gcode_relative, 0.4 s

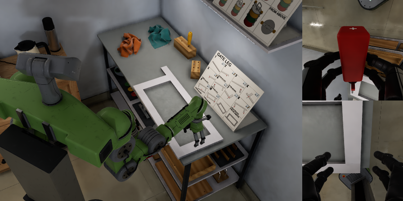R 548 -348 115, 1 0 -100, -57 -82 0, 89, tips 19 -53 147, 18 52 147, -18 52 146, -18 -52 147. L 326 -174 119, 2 -41 -91, 54 77 -34, 34, tips 19 25 145, 18 -26 144, -18 -25 144, -18 26 145. Base. Camera -426 -636 1463, 60 33 -73, 48 -88 -1

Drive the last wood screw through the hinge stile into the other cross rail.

T1 G91 G1 X-22.0 Y15.7 Z41.3 A0.0 B0.0 C0.0 S90.4
T2 G91 G1 X-1.0 Y0.9 Z19.6 A0.0 B0.0 C0.0 S19.3
